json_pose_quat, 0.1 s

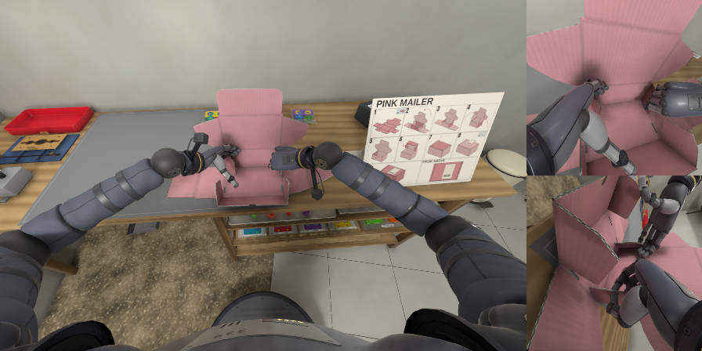R 574 -77 54, 60 -3 -80, 5 100 0, 0, tips 17 37 106, 19 51 108, 6 45 62, -10 43 56, -22 42 51. L 533 65 99, -6 -73 -68, -99 -1 10, 96, tips 15 31 112, 21 -124 112, 5 -124 114, -8 -125 109, -31 -119 90. Base. Head -2 52. Camera 122 -2 579, 62 -2 -79, -3 -100 0
{"right": {"position": [0.574, -0.077, 0.054], "rotation": [0.318, 0.025, 0.948, -0.007], "gripper": 0.000, "thumb": [0.017, 0.037, 0.106], "index": [0.019, 0.051, 0.108], "middle": [0.006, 0.045, 0.062], "ring": [-0.010, 0.043, 0.056], "little": [-0.022, 0.042, 0.051]}, "left": {"position": [0.533, 0.065, 0.099], "rotation": [0.312, 0.667, -0.629, 0.251], "gripper": 0.096, "thumb": [0.015, 0.031, 0.112], "index": [0.021, -0.124, 0.112], "middle": [0.005, -0.124, 0.114], "ring": [-0.008, -0.125, 0.109], "little": [-0.031, -0.119, 0.090]}, "base": [0.000, 0.000, 0.000], "head": [-0.029, 0.909]}

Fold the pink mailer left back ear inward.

{"right": {"position": [0.577, -0.078, 0.053], "rotation": [0.317, 0.026, 0.948, -0.007], "thumb": [0.017, 0.034, 0.106], "index": [0.019, 0.054, 0.108], "middle": [0.006, 0.044, 0.063], "ring": [-0.010, 0.044, 0.056], "little": [-0.021, 0.042, 0.051]}, "left": {"position": [0.530, 0.063, 0.088], "rotation": [0.338, 0.666, -0.621, 0.237], "middle": [0.004, -0.124, 0.113], "ring": [-0.022, -0.117, 0.114], "little": [-0.024, -0.118, 0.089]}}
